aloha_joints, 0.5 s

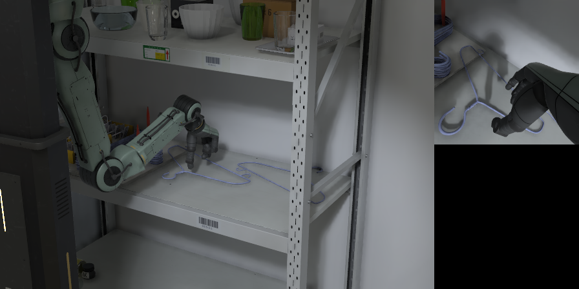R joints 19 8 107 15 -78 -11, 614 -104 63, 6 11 -99, 100 -8 5, 57, tips 22 11 148, 25 107 150, 6 67 131, -14 48 80. Torso joints 604. Base. Camera -1274 -1101 901, 84 41 -35, 44 -90 -1
[0.333, 0.145, 1.869, 0.254, -1.359, -0.187, 0.49, 0.022, 0.011, 0.148, 0.025, 0.107, 0.150, 0.006, 0.067, 0.131, -0.014, 0.048, 0.080, 0.604, 0.000, 0.000, 0.000]

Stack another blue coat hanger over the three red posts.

[0.333, 0.145, 1.870, 0.254, -1.359, -0.187, 1.00, 0.020, -0.013, 0.148, 0.031, 0.126, 0.149, 0.008, 0.125, 0.150, -0.014, 0.048, 0.079, 0.604, 0.000, 0.000, 0.000]
